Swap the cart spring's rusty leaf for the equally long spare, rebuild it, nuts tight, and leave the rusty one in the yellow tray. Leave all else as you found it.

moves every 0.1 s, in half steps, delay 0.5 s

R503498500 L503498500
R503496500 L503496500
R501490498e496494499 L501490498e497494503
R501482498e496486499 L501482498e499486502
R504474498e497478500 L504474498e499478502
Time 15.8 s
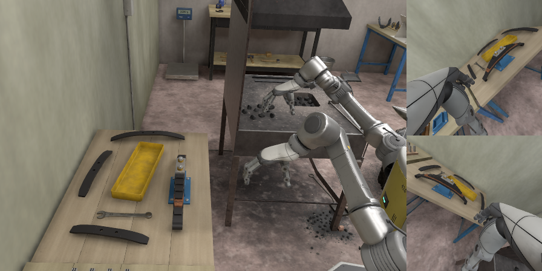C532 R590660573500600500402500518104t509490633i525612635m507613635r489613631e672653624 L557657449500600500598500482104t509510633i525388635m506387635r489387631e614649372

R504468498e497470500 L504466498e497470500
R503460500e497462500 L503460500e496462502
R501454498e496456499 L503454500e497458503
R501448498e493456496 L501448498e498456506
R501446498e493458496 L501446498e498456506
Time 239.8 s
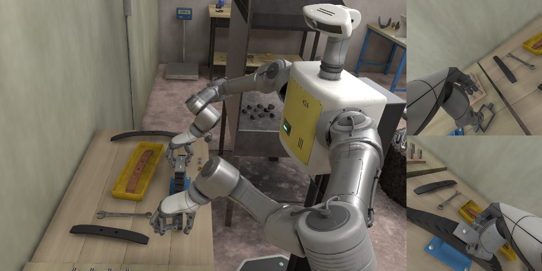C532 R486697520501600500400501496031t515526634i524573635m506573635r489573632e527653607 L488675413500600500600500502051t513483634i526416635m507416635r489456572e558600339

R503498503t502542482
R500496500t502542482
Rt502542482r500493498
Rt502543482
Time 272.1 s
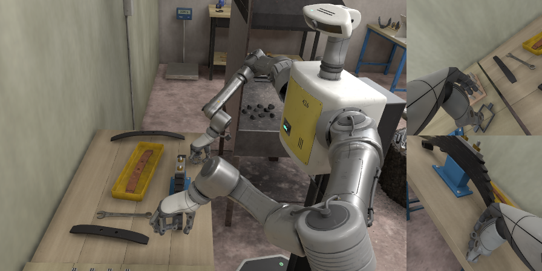C532 R507733572500600500408500461014t516529622i518572623m507547580r489543571e572628636 L488675413500600500600500502051t513483634i526416635m507416635r489456572e558600339

Rt501505500i501495500
Rt501505500i501495500
Rt501505500i500495500
Rt500502499i500499499
Rt500504498i500496498m500500498r500500498
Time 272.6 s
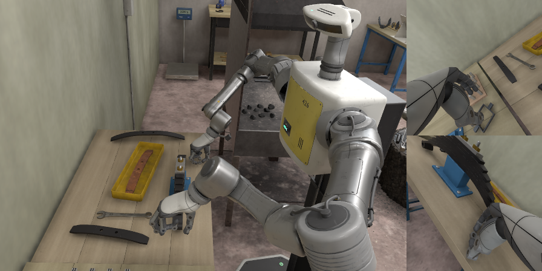C532 R507733572500600500408500461009t517533622i518570624m507547580r489543571e572628636 L488675413500600500600500502051t513483634i526416635m507416635r489456572e558600339

Rt500504498m500500496r500500497
Rt500505498i501495498r500500497
Rt500504499i501495499m500500497r500500497
Rt500504499m500500497r500500497
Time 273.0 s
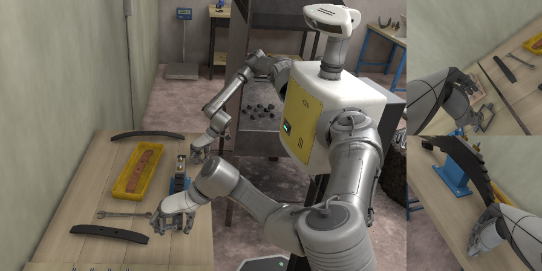C532 R507732572500600500408500461003t517537623i518566624m507547580r489543571e572628636 L488675413500600500600500502051t513483634i526416635m507416635r489456572e558600339

Rt500504499m500500497r500500497
Rt500505499m500500497r500501497
Rt500505499m500500497r500501497
hold
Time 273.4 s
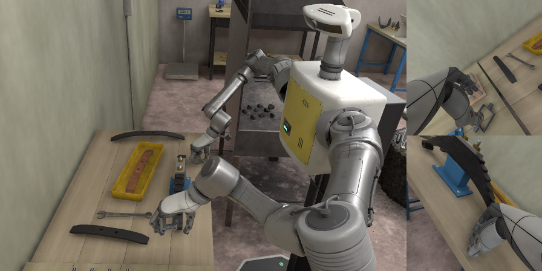C532 R507733572500600500408500461003t518538622i518566623m507547576r489543568e572628636 L488675413500600500600500502051t513483634i526416635m507416635r489456572e558600339

Rt500505498m500501498r500501498
R503494500
R501488498
R501480498
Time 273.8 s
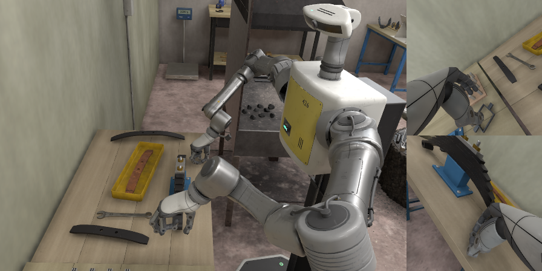C532 R507733572500600500408500461003t517537622i519566623m507547573r489544564e572628636 L488675413500600500600500502051t513483634i526416635m507416635r489456572e558600339

R501472496
R501466493
R498462487
R493454475
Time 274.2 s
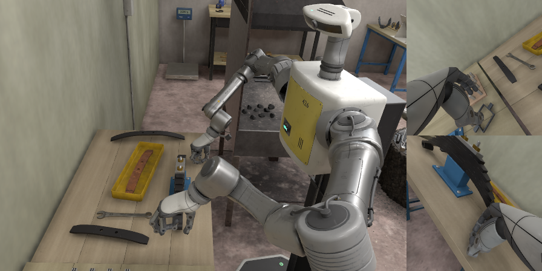C532 R507732572501600500408500461003t518538622i519566624m507548570r489545562e572627636 L488675413500600500600500502051t513483634i526416635m507416635r489456572e558600339

R488446463
R484436451t500504499m500500499r500501500
R482428442
R479424436
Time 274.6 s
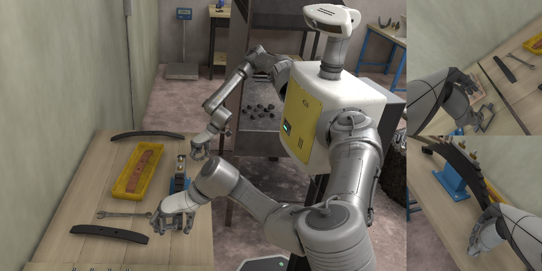C532 R507726571501600500408500461003t518538622i519566624m507548570r489545562e571623636 L488675413500600500600500502051t513483634i526416635m507416635r489456572e558600339

R480424435
R478426431
R475434428
R473442421
